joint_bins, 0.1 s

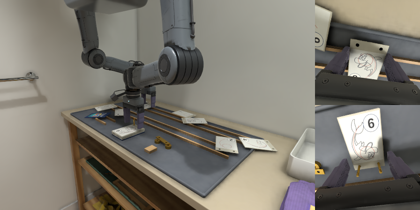R joints -7 19 -73 102 8 -83 67, 118 11 50, 0 0 -100, 1 100 0, 87. L joints 3 7 -1 78 -35 -78 -145, 425 249 29, 0 0 -100, -1 -100 0, 79. Torso joints 622. Base. Camera -378 -634 372, 68 68 -28, 71 -71 1

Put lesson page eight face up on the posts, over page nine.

126 130 134 138 121 121 117 255 128 128 128 128 128 128 128 192 128 128 128 128
